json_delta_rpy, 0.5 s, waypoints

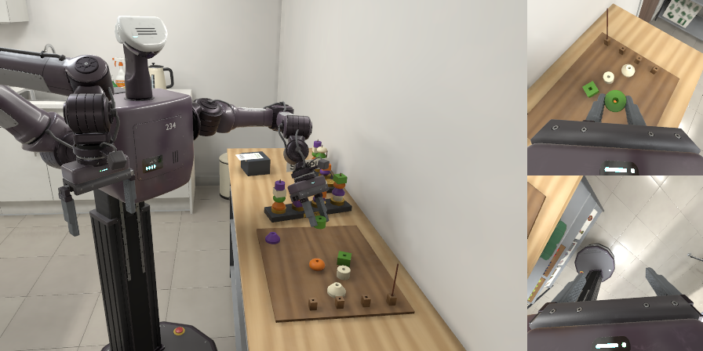R 331 -294 318, 0 0 -100, 0 -100 0, 110. L 512 248 154, 55 -15 -82, -25 -97 1, 35. Base. Camera 994 -640 702, -57 73 -38, 78 62 3

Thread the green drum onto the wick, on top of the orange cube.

{"right": {"position": {"x": 0.2, "y": 0.1, "z": 0.0}, "rotation": {"roll": -0.1, "pitch": -0.1, "yaw": 0.0}}, "left": {"position": {"x": -38.1, "y": 118.8, "z": 37.4}, "rotation": {"roll": 0.2, "pitch": 0.0, "yaw": 17.0}, "grip": 0.00}, "base": {"forward": -0.1, "left": 0.1, "turn_left": 0.0}}
